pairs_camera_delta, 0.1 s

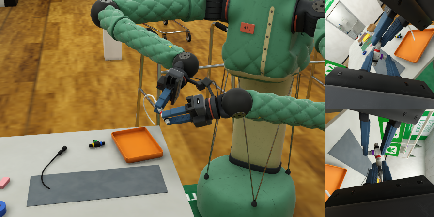R -12 -5 1351, -42 67 -61, 12 -63 -77, 14. L 16 28 1335, -95 21 24, 31 48 82, 35. Camera 785, 1 -90 -43

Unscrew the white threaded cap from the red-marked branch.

R: position x=+0 y=+0 z=+1 rotation rx=-4.9 ry=-12.0 rz=+8.6 grip=-14 | L: position x=+0 y=+0 z=+0 rotation rx=-0.1 ry=-0.3 rz=+0.4 grip=-35
